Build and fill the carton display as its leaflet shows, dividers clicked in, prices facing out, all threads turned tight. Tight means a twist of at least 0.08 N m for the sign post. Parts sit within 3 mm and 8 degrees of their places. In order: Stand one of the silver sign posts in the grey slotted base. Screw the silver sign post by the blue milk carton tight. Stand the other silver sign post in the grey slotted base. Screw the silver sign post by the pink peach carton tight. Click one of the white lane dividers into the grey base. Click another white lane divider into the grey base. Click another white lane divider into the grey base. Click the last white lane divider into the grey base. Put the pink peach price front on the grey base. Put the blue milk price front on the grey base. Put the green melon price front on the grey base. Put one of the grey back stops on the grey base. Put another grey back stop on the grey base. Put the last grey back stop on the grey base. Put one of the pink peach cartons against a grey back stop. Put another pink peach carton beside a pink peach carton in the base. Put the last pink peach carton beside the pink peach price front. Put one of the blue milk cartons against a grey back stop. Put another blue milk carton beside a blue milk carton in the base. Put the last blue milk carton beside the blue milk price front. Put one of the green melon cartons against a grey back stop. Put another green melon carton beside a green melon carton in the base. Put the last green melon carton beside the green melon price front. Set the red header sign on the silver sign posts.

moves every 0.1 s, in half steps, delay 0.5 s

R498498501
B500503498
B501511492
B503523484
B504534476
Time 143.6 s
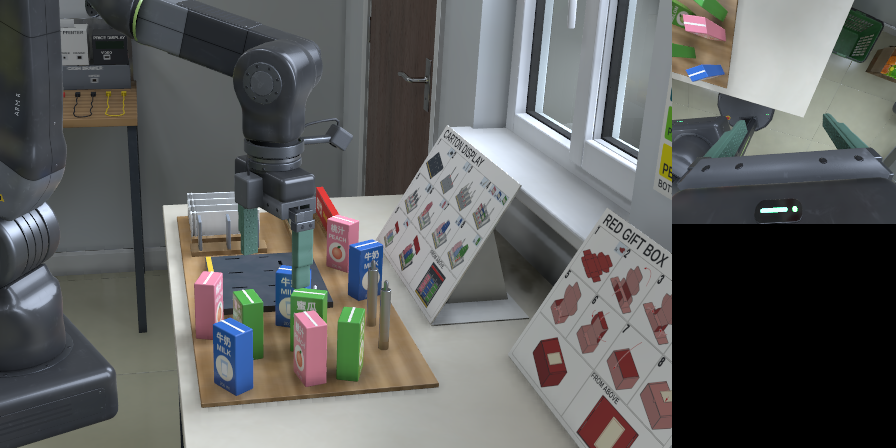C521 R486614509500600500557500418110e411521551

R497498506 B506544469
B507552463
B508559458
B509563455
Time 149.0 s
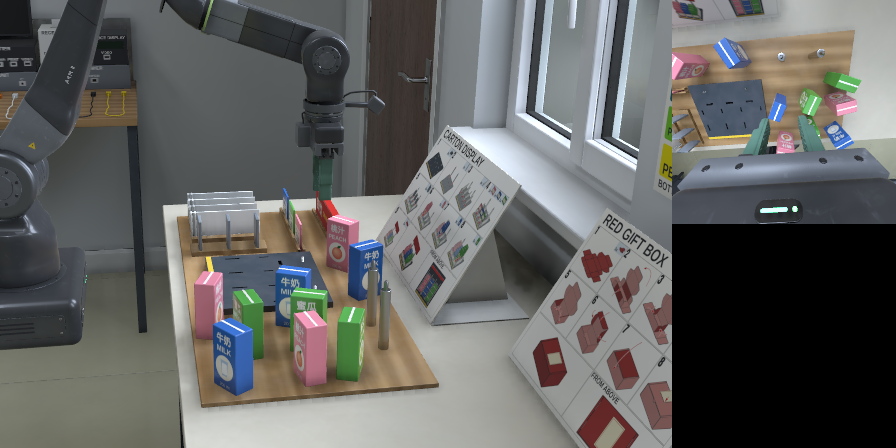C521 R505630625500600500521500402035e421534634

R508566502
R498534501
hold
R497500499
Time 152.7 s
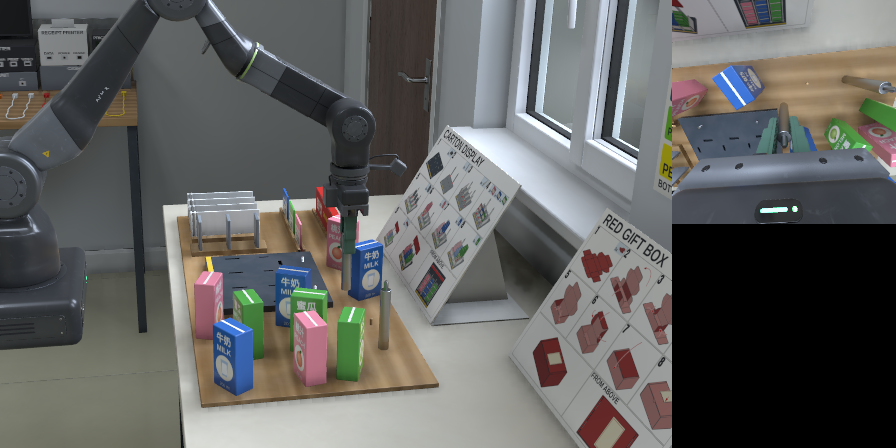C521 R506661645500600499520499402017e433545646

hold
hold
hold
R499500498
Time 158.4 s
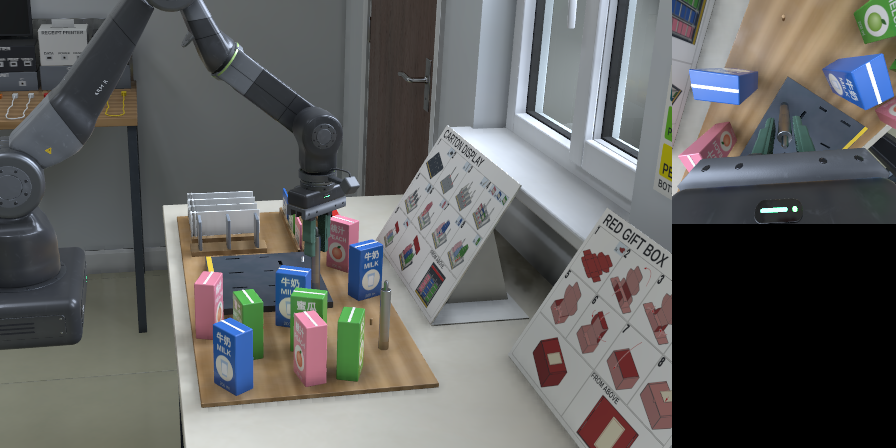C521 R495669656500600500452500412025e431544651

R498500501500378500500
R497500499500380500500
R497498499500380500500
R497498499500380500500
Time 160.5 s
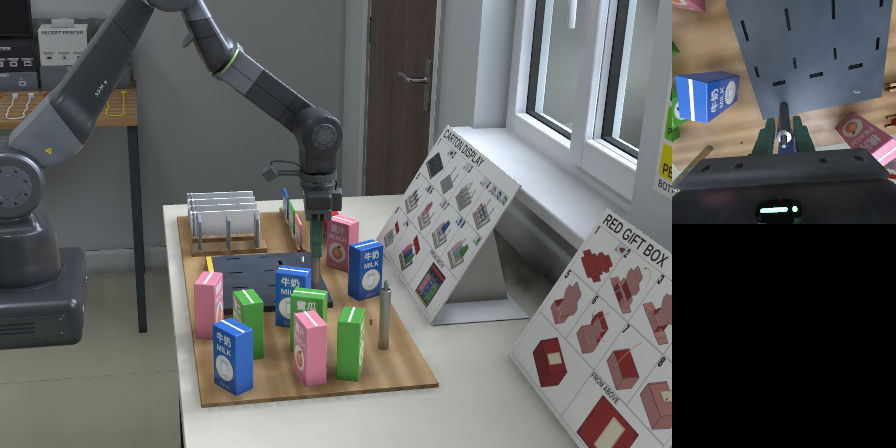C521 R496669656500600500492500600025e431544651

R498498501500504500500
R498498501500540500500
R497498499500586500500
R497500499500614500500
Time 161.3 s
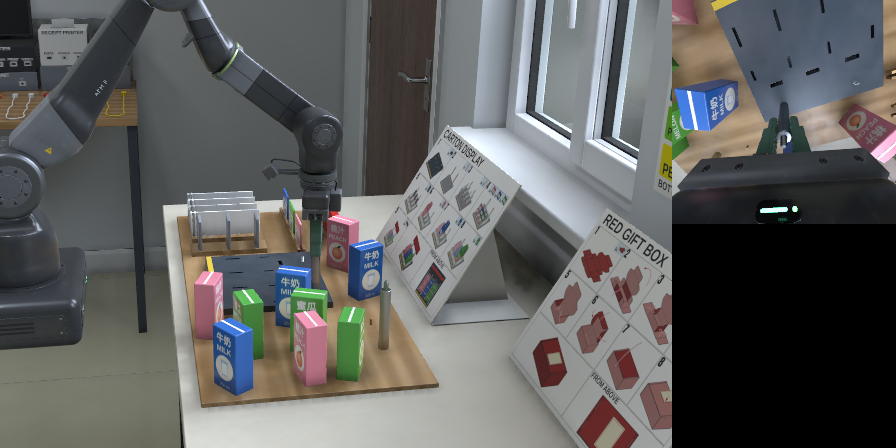C521 R495669656499600500523500597017e431544651

R500500500500620500500
R500500500500620500500
R500500500499620498500
R500500500500622500500
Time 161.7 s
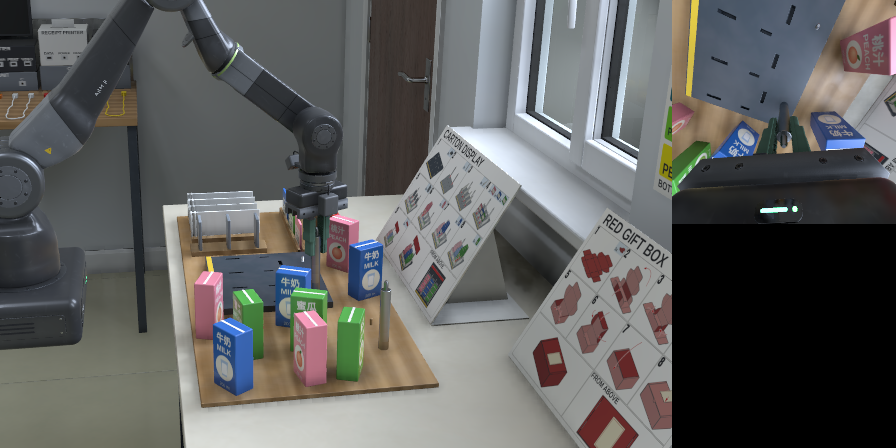C521 R495669656500600500590500543017e431544651

R500500500500622500500
R500500500498620501500
R500500500498620501500
R500500500500620500500
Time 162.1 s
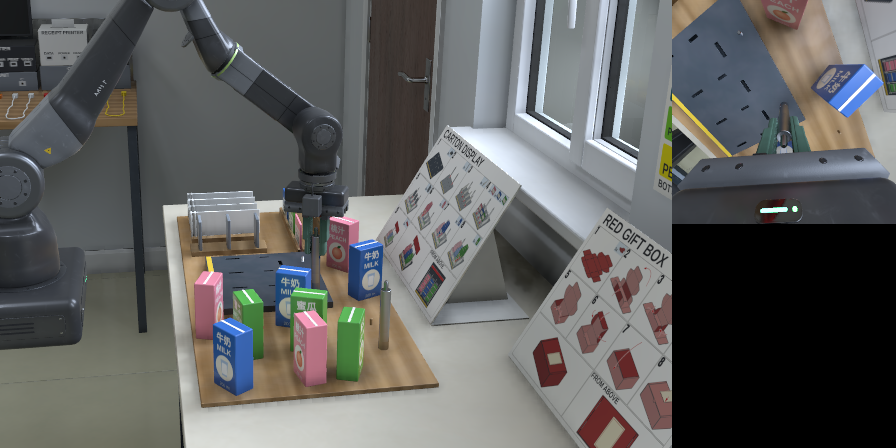C521 R495669656500600500590500457017e431544651

R500500500500620500500
R500500500500620500500
R500500500500620500500
R500500500500620500500
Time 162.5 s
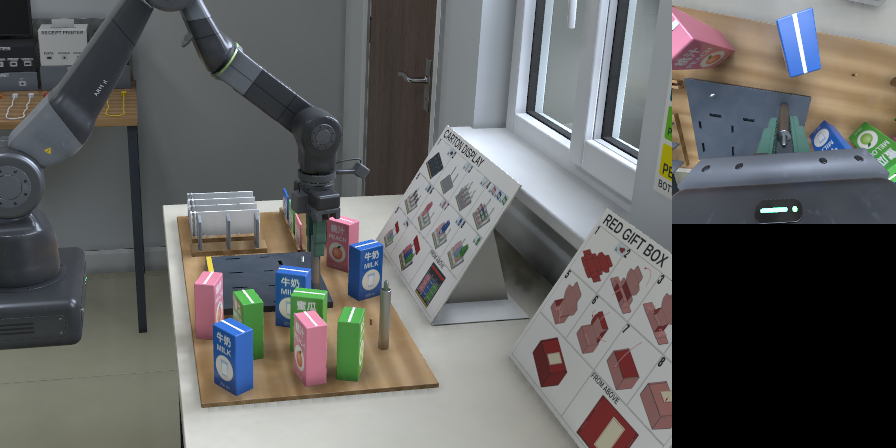C521 R495669656500600500522500402017e431544651

R499500498500620500500
R499500498500620500500
R499500498500620500500
R499500498500620500500
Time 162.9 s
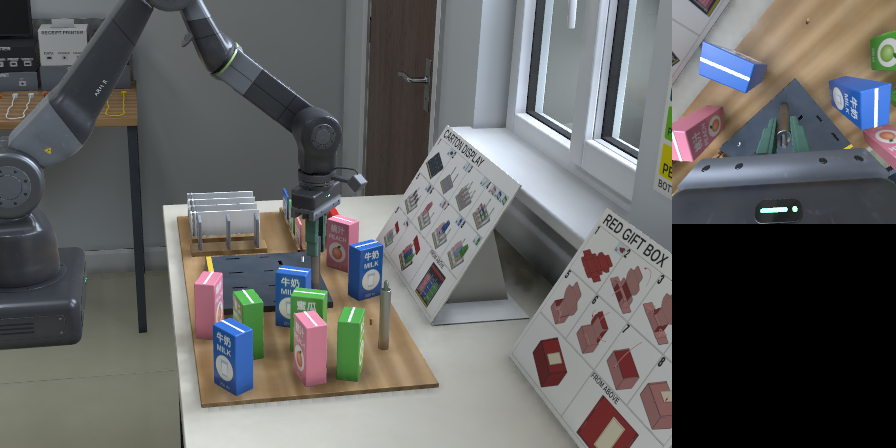C521 R495669656500600500438500422017e431544651

R499500498500622500500
R499500498500622500500
R497500499500618500500
R497500499500580500500
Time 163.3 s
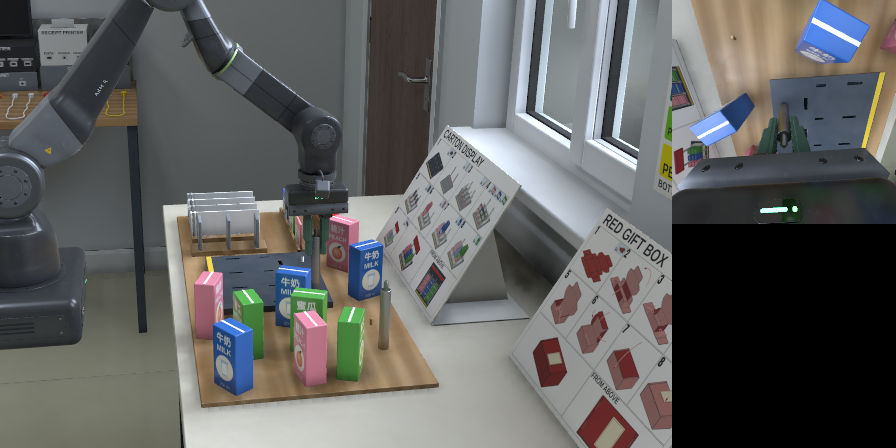C521 R495669656500600500400500499017e431544651

R497500499500532500500
hold
hold
R499500498500500500510
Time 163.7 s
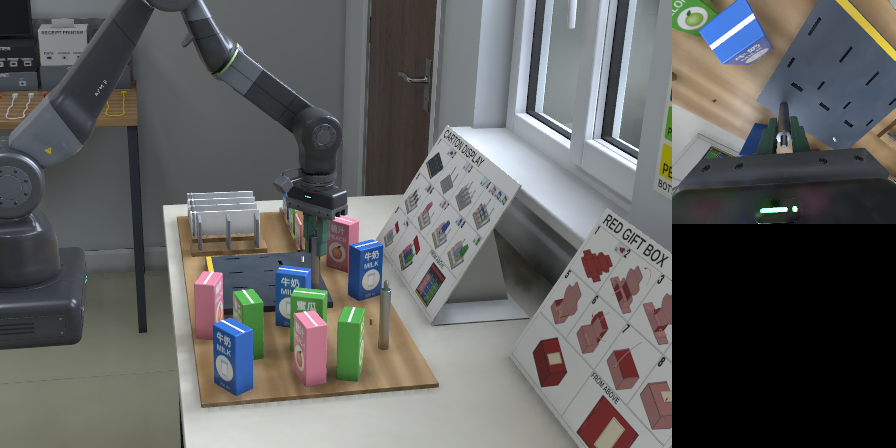C521 R495669656500600500437500578017e431544651

R499500498500500500508
hold
hold
R498498501500482500500
R498498501500436500500
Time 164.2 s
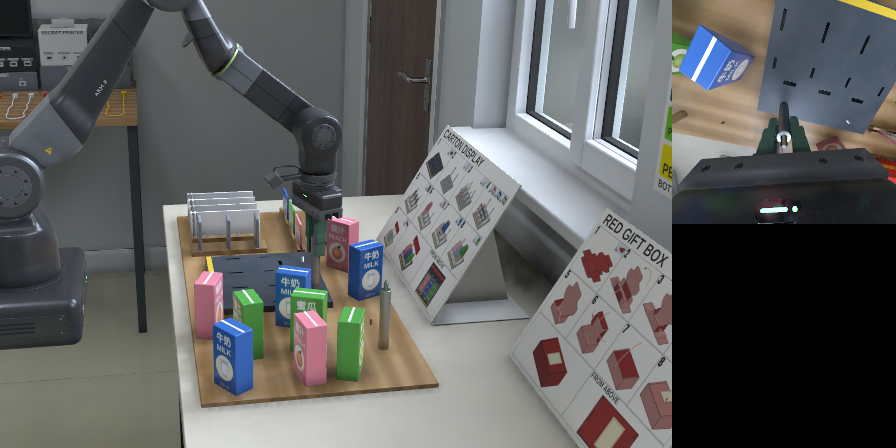C521 R495669656500600500449500586017e431544651

R498498501500396500500
R497498499500382500500
R497498499500380500500
R499498498500380500500
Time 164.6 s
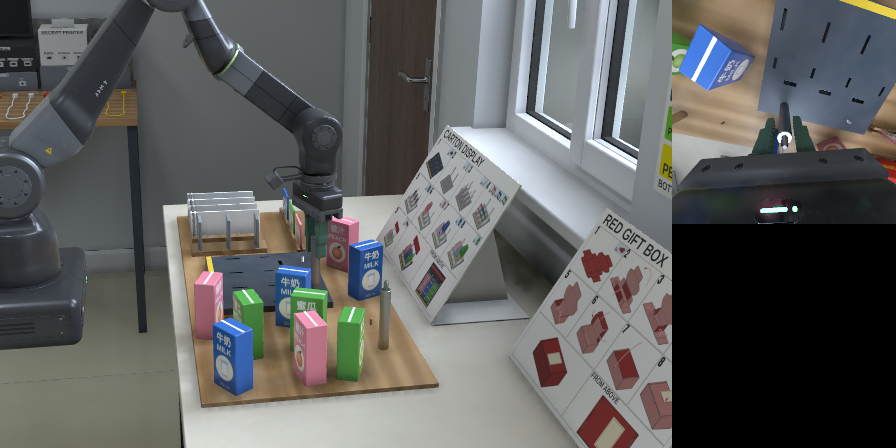C521 R496670655500600500449500586025e431545651

R499498498500380500500
R499500498501378502500
R498500501501378502500
R498498501500380500500
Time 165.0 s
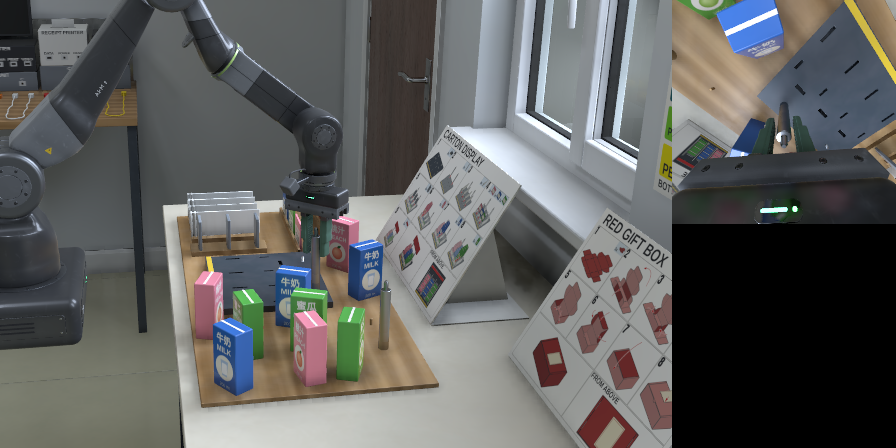C521 R495669656500600499404500527025e431544652

R497498499502380499500
R497498499500380500500
R499500498500380500500
R498498501500380500500
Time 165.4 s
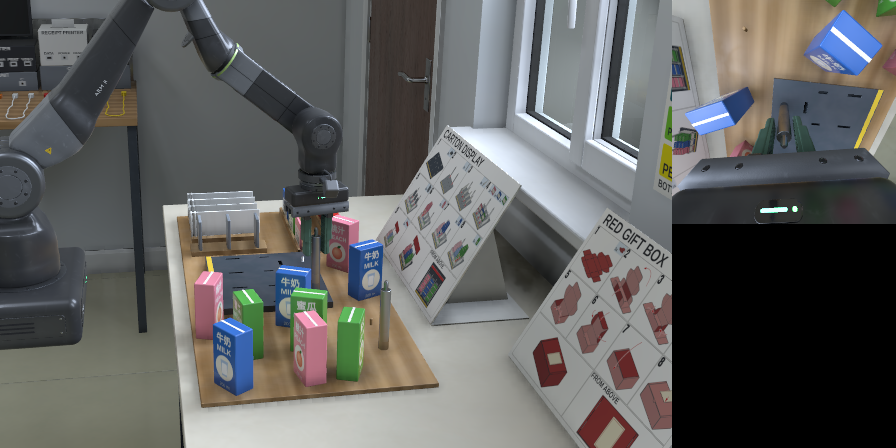C521 R496670656499600500419499441025e431545652

R499498498500380500500
R497498499500380500500
R499500498500380500500
R497500499500380500500
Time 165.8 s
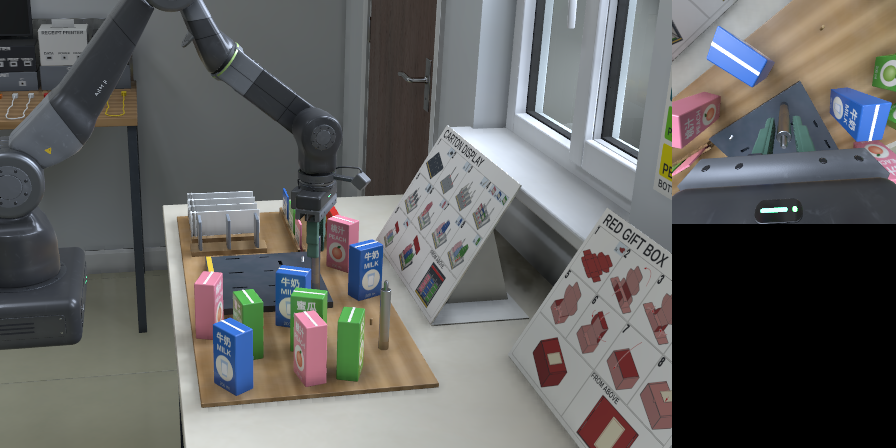C521 R495669656500600500495500400025e431544652

R497498499500380500500
R498498501500380500500
R500498500500378500500
R499500498500378500500
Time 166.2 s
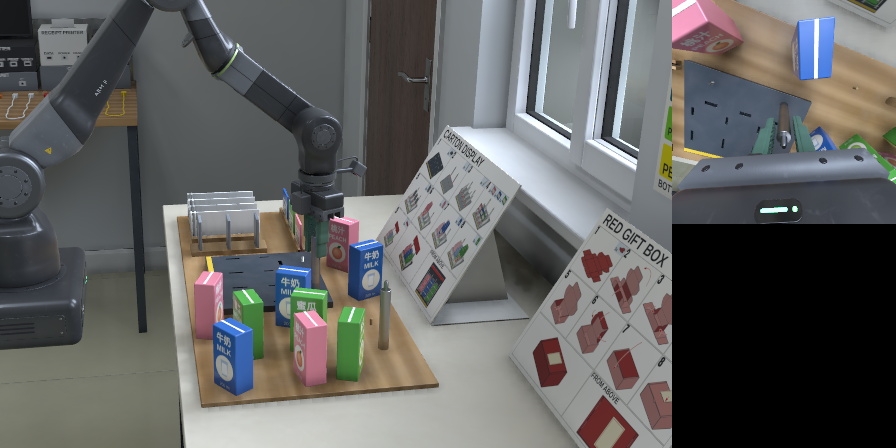C521 R495669656500600500575500434025e431544651

R497498499500380500500
R497498499500380500500
R497498499500380500500
R499500498500380500500
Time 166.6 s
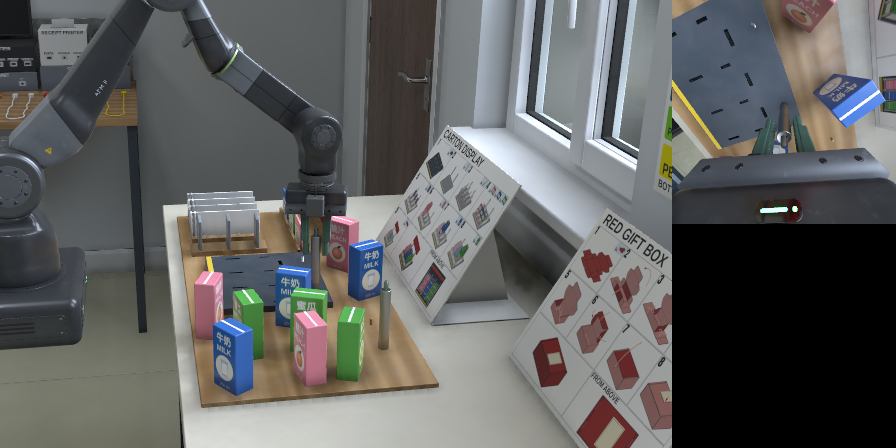C521 R495669656500600500599500517025e431544652

R500498500502398499500
R500498500502444499500
R497498499
hold
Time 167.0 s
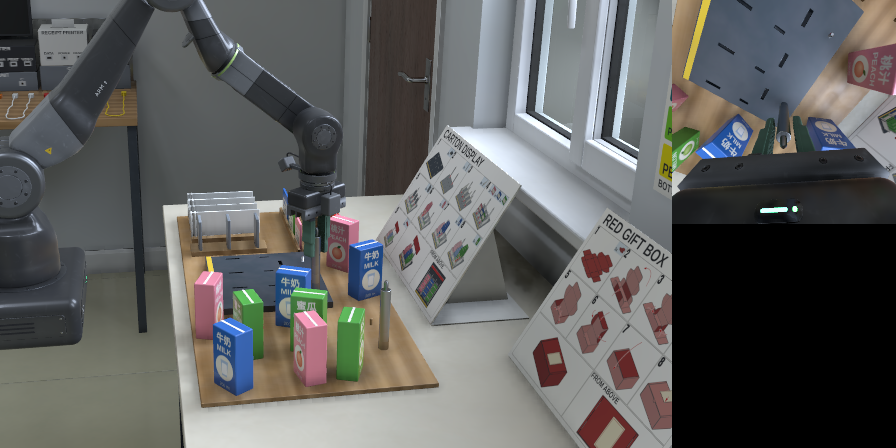C521 R495669656500600500557501582025e431544652

R497498499500500500500
hold
hold
R500500500500500500483
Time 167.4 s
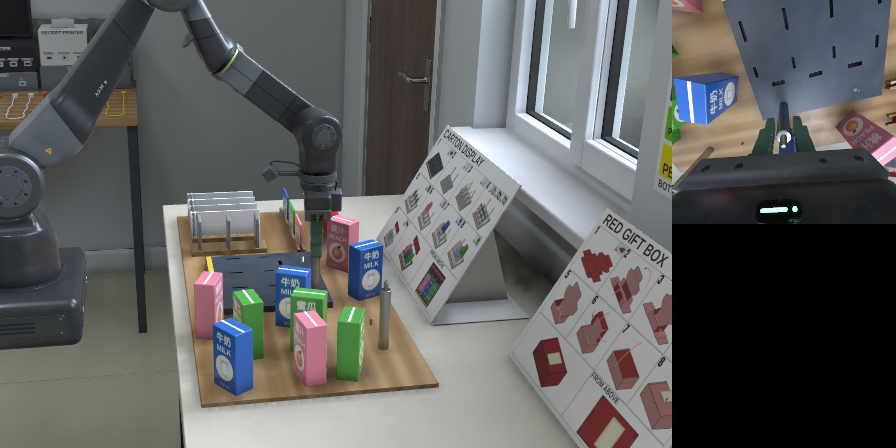C521 R496669656500600500491500600025e431544651

hold
hold
R497498499
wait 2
R497498499500520500500
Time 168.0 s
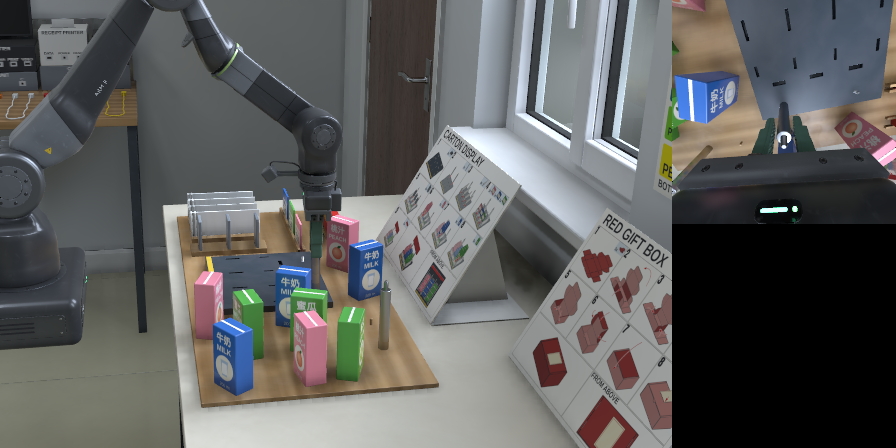C521 R496670656500600500491500600025e431545651

R497498499500566500500
R497498499500602500500
R497498499500618500500
R497498499500620500500
R498498501500620500500
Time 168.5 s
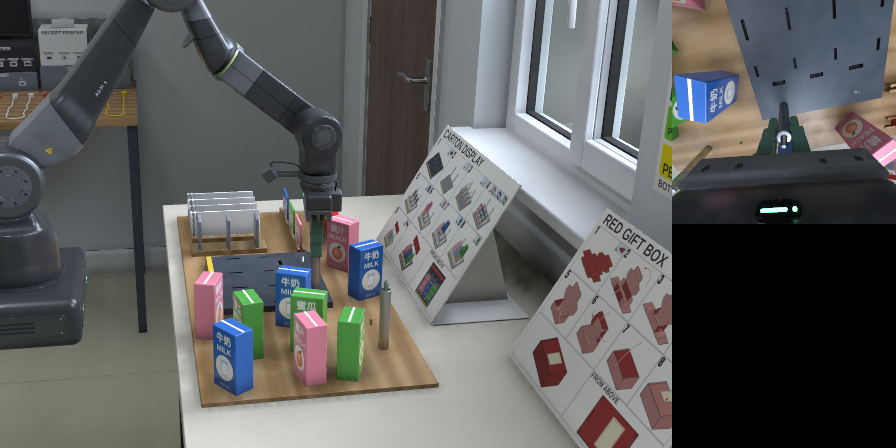C521 R496670656500600500493500600017e431544651

R498498501500620500500
R498498501500620500500
R498498501500620500500
R498498501500620500500
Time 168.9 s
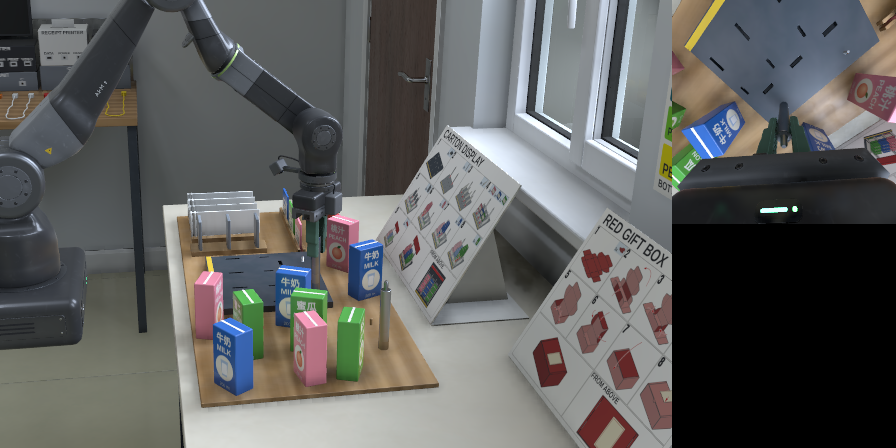C521 R496670656500600500563500578017e431544651

R498498501500620500500
R498498501500622500500
R500498500500622500500
R500498500500620500500
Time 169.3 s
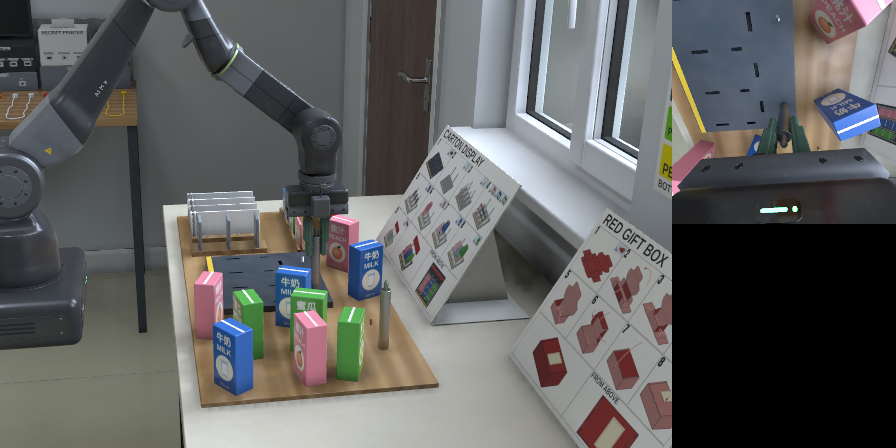C521 R495670655500600500600500500017e431544651

R500498500500620500500
R500498500500620500500
R500498500500620500500
R500498500500620500500
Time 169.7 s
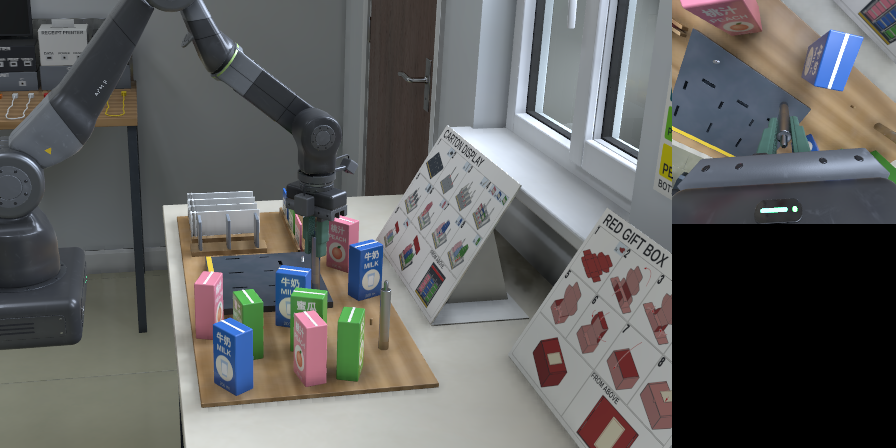C521 R495670656500600500571500429017e431544651

R500498500500620500500
R500498500500620500500
R499498498500622500500
R499498498500622500500
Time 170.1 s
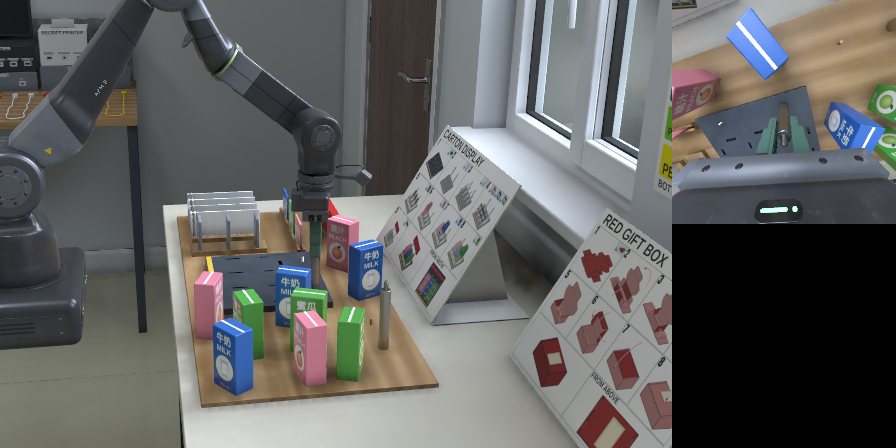C521 R495670656500600500478500402017e431544652

R499498498500620500500
R499498498500620500500
R499498498500620500500
R499498498500620500500
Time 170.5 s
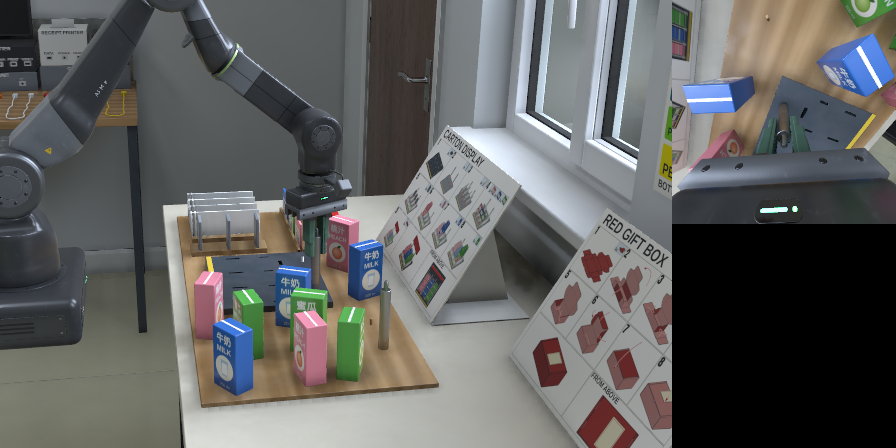C521 R495670656500600500416500446017e431545652

R497498499500602500500
R497498499500556500500
R497498499500518500500
hold
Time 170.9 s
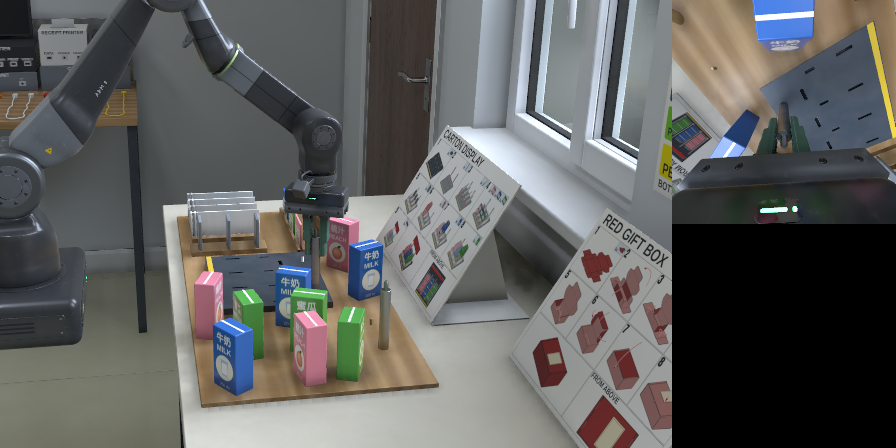C521 R496670656500600500410500543017e431545652

hold
R497498499500500500510
R497498499500500500508
hold
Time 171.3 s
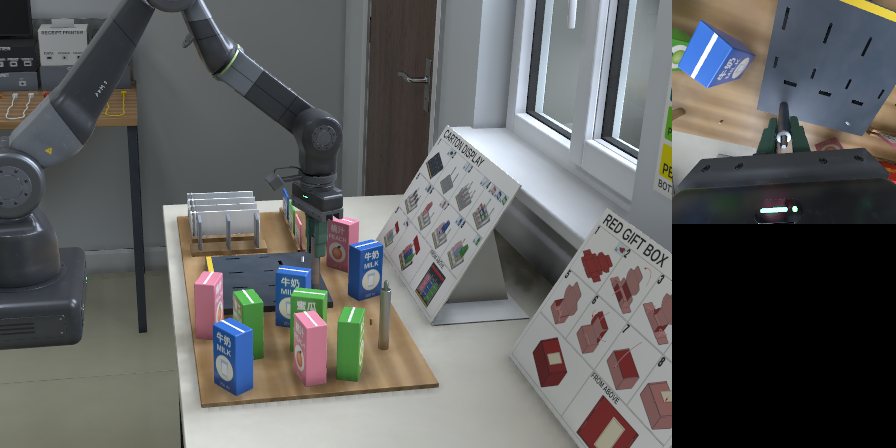C521 R496670656500600500448500586017e431545652

hold
R499500498500480500500
R499500498500434500500
R499498498500396500500
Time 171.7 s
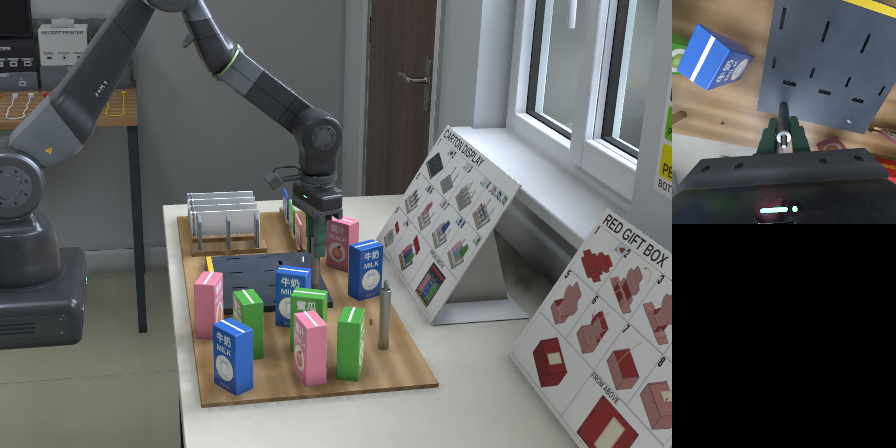C521 R495670656500600500449500586027e431545651

R498498501500382500500
R498498501500380500500
R497500499500380500500
R499498498500380500500
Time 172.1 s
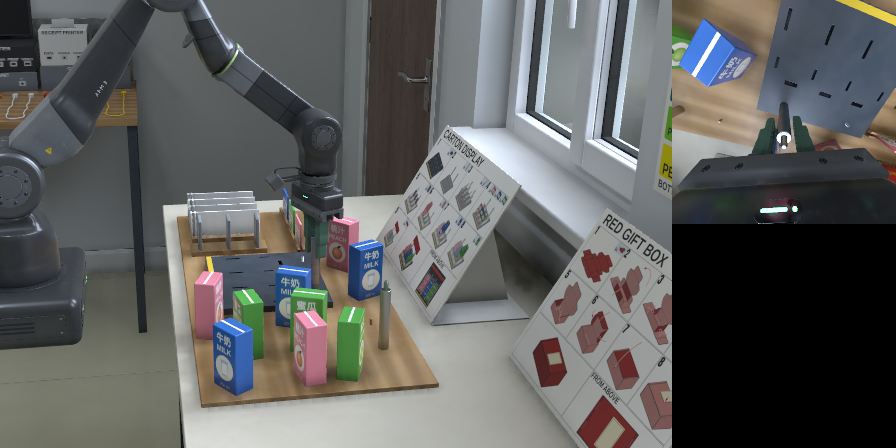C521 R495670656500600500432500573025e431545651

R499498498500380500500
R497498499500380500500
R497500499501380502500
R498498501501380502500
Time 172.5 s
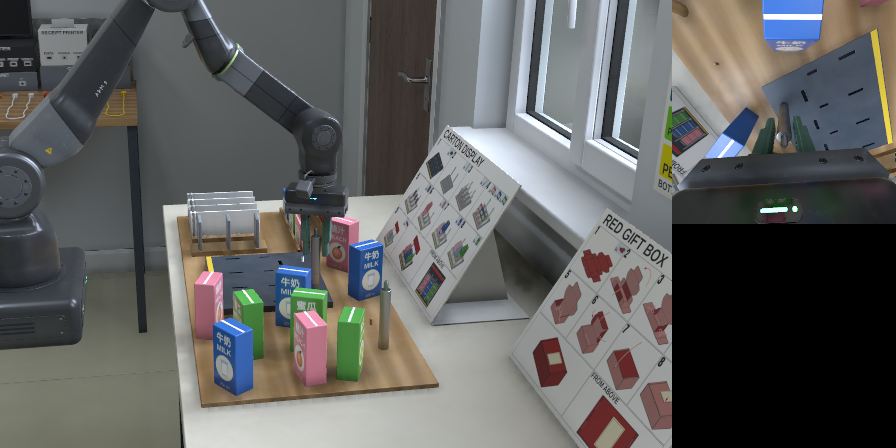C521 R495670656500600500400500493025e431545652

R500498500500380500500
R497498499500380500500
R497500499500380500500
R499500498500380500500
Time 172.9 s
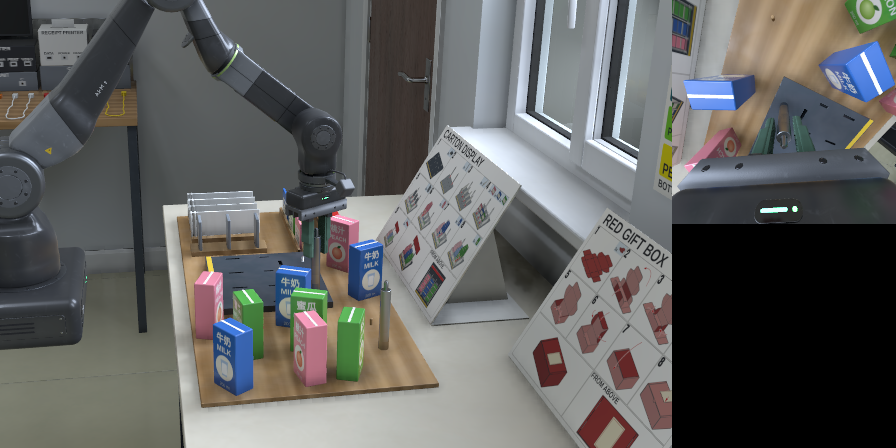C521 R495670656500600500443500418025e431545652

R499498498500378500500
R497498499500378500500
R498498501500380500500
R498498501500380500500
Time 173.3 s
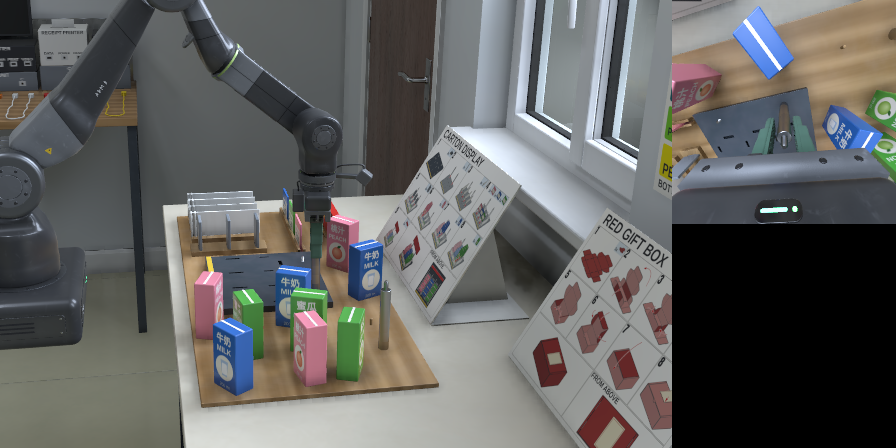C521 R495670656500600500528500404025e431545652

R499498498500380500500
R499500498500380500500
R497500499500380500500
R497498499500380500500
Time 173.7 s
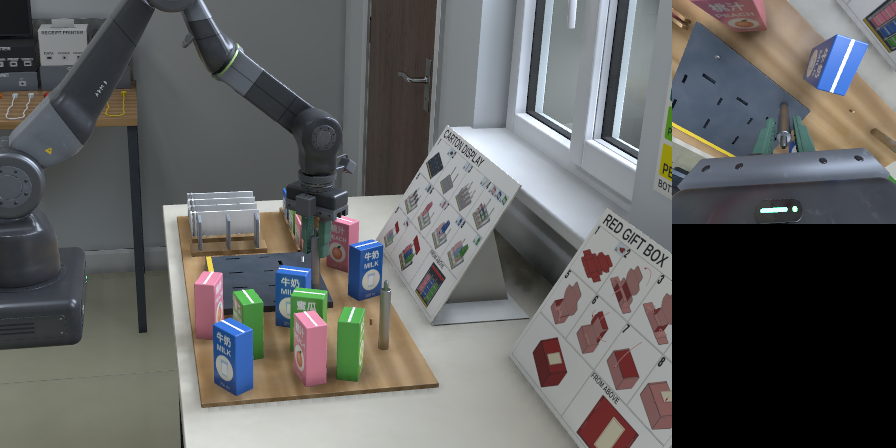C521 R495670656500600500593500463025e431545652

R497498499500380500500
R500498500500380500500
R500498500500380500500
R497498499500398500500
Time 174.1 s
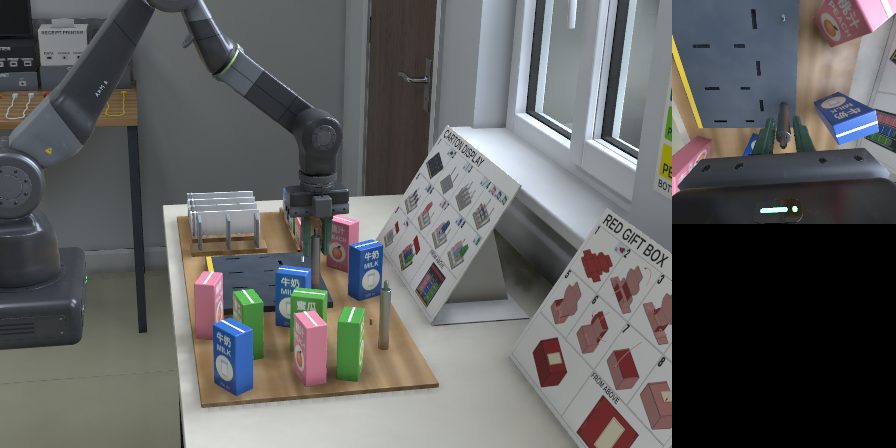C521 R495670656500600500587500549025e431545652

R497500499500444500500
hold
R499498498502498499500
hold
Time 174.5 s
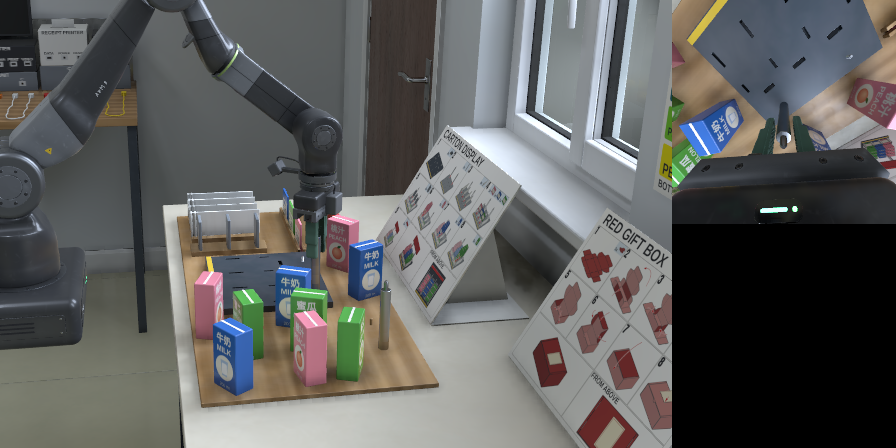C521 R496670656500600499516501599025e431545652

R497498499
R498500501500500500484
hold
hold
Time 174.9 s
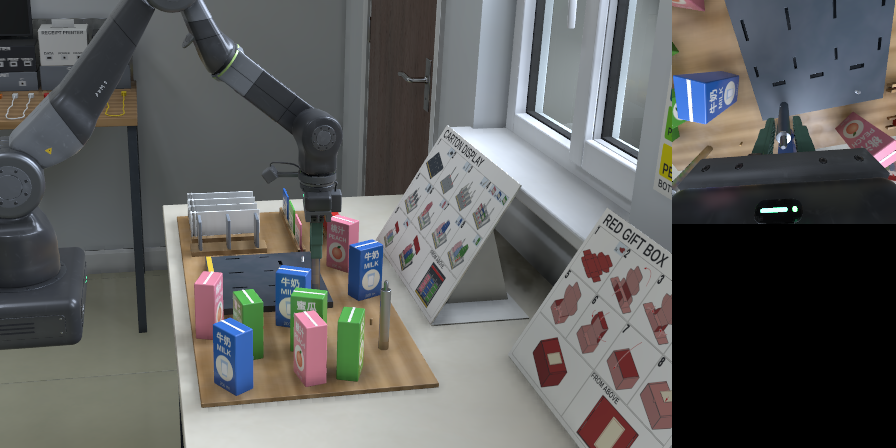C521 R496670656500600500491500600025e431545652

hold
hold
hold
R497498499500520500500
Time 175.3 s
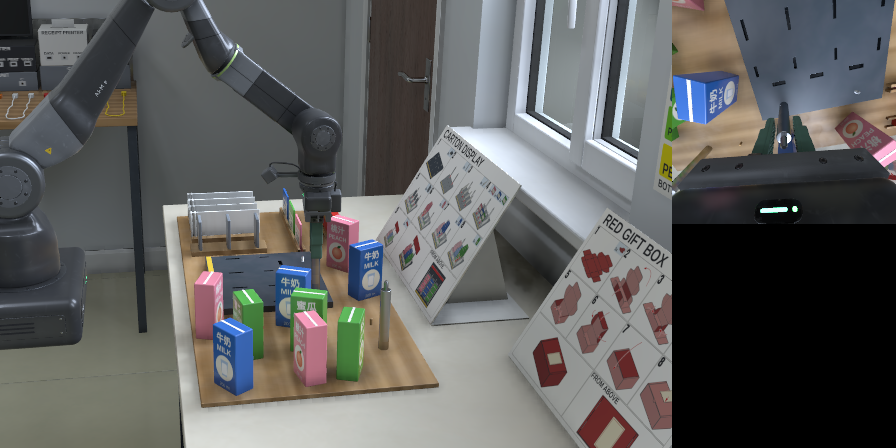C521 R495670656500600500491500600025e431544652

R497498499500564500500
R497498499500602500500
R497498499500618500500
R497498499500620500500
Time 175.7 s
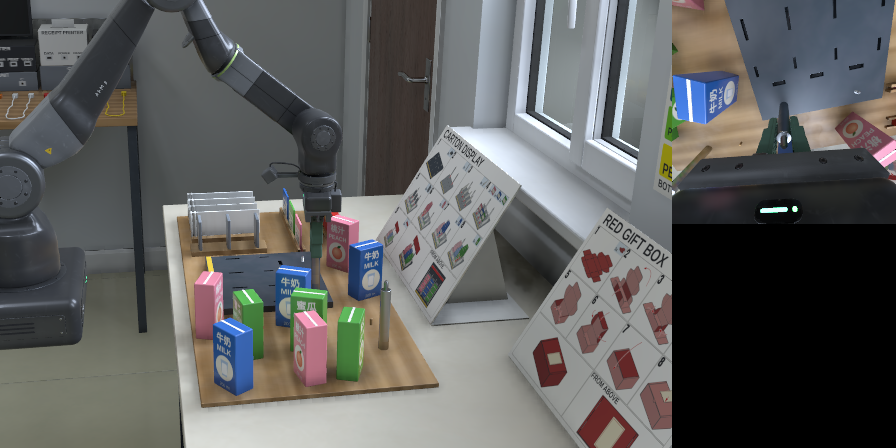C521 R495670656500600500491500600017e431545652

R498498501500620500500
R498498501500622500500
R498498501500622500500
R498498501500620500500
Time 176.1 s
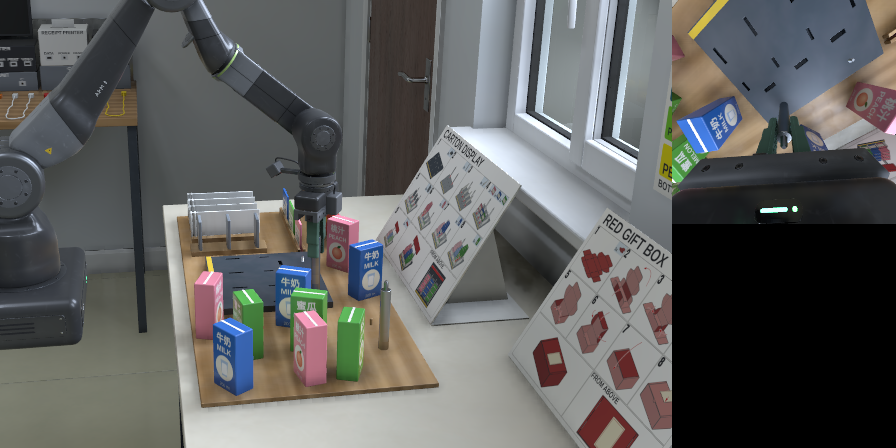C521 R495670656500600500553500585017e431544652

R498498501500620500500
R500498500500620500500
R500498500500620500500
R500498500500620500500
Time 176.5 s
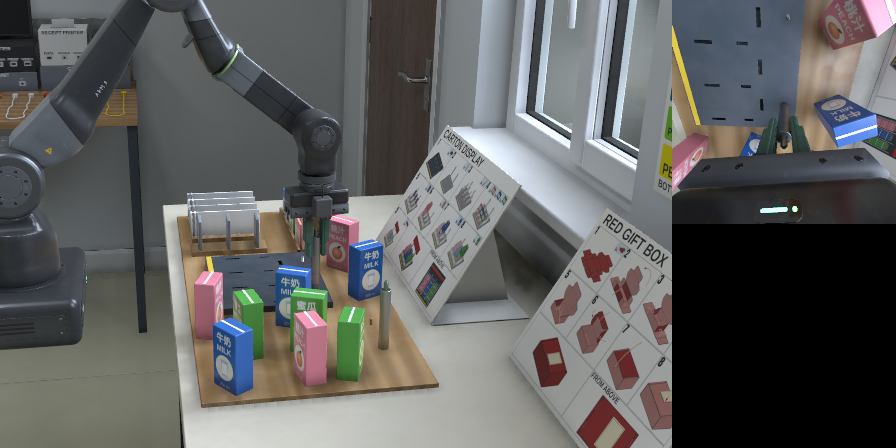C521 R495670656500600500599500511017e431545652

R500498500500620500500
R500498500500620500500
R500498500500622500500
R500498500500622500500
